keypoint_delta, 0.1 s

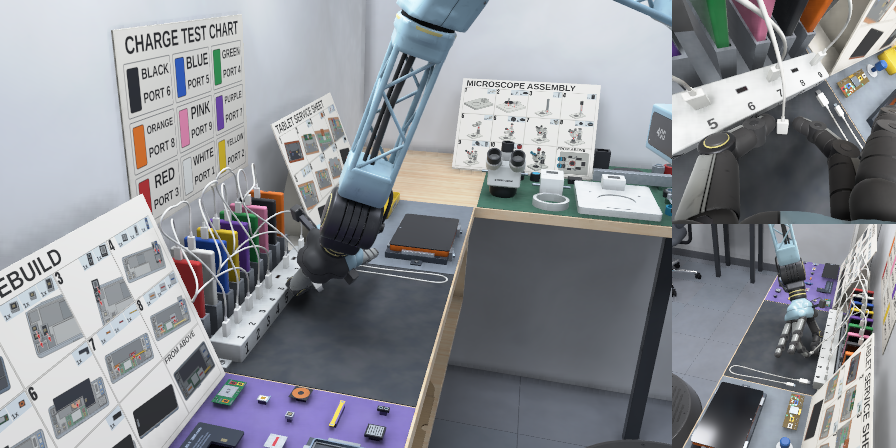R -35 539 1121, -22 69 69, 75 -33 58, 23, tips 0 -24 176, 30 122 159, 0 22 178, -30 122 159. Base. Camera 574, 0 36 93, 100 -1 0

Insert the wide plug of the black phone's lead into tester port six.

R499499500505499503496503496t500504500i500503497m500496500r500503497 B500500500
